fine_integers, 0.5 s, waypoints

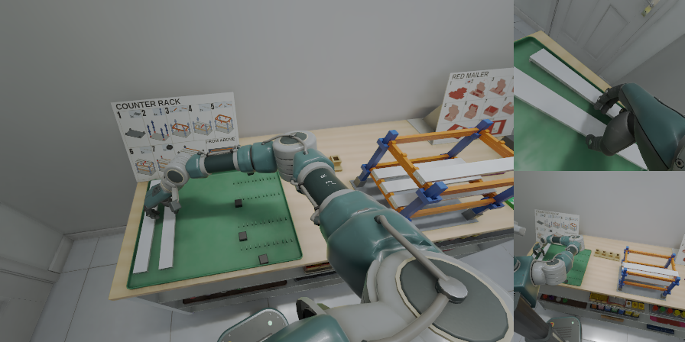R 548 109 901, 0 1 -100, 25 97 1, 46, tips 15 16 124, 24 77 125, 6 77 125, -10 40 66, -22 39 59. Base. Head -26 51. Camera 123 -35 1531, 56 -27 -78, -43 -90 0
54784,10912,90148,-3912,-31161,-86,4569,1496,1630,12434,2413,7672,12496,636,7725,12503,-975,4031,6600,-2158,3937,5931,0,0,0,-4457,8918

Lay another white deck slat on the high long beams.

54724,10938,87397,-3917,-31162,-87,4592,1511,1598,12427,2409,7682,12493,632,7735,12499,-957,4007,6560,-2139,3938,5934,4,-5,0,-4450,8919
